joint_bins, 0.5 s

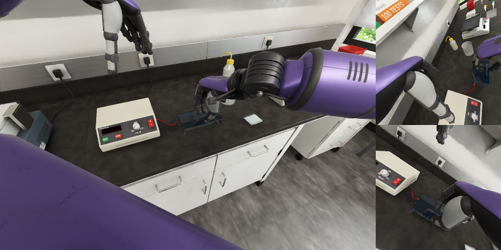R joints 97 16 -89 111 -125 60 -119, 652 181 95, 7 17 -98, 70 69 17, 24, tips 26 58 217, 41 109 219, 11 108 219, -18 70 114, -37 68 103. L joints 109 72 -63 127 88 -98 53, 584 456 330, 0 0 -100, -100 0 0, 168, tips 26 19 216, 37 -183 218, 7 -183 219, -22 -184 213, -49 -181 180. Torso joints 407. Camera 135 33 538, 66 29 -69, 40 -92 -1

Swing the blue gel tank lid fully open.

127 128 127 128 126 127 129 14 128 132 129 128 122 128 128 122 129 128 128 130 128 127 130 128 128 128 128 128 128 128 255 128 128 128 128 128 128 128 128 128 128 128 128 128 128 128 128
